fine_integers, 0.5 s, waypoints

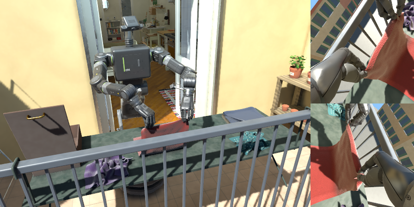R 647 -24 988, 0 0 -100, 61 79 0, 2, tips 13 38 125, 17 53 126, 4 56 125, -12 46 120, -28 49 109. L 649 191 987, 0 0 -100, -86 51 0, 0, tips 14 -38 125, 18 -53 126, 4 -52 126, -12 -47 122, -27 -49 109. Base. Camera 1715 -247 1623, -88 22 -42, 26 96 -4
64740,-2380,98809,10123,29739,-72,166,1335,3774,12498,1716,5273,12601,398,5608,12462,-1215,4631,12019,-2806,4924,10929,64923,19128,98716,15507,-27309,-78,0,1415,-3751,12488,1813,-5303,12611,422,-5188,12581,-1245,-4691,12155,-2730,-4900,10913,0,0,0

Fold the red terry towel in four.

59454,-2581,94822,8115,30330,-83,0,1780,6397,11426,1992,3627,11921,461,4965,12205,-1221,4645,12035,-2788,5016,10930,59094,19079,94873,15501,-27310,-64,87,1790,-6318,11423,1926,-3782,12007,470,-4500,12248,-1234,-4728,12133,-2786,-4947,10954,-74,-3,1
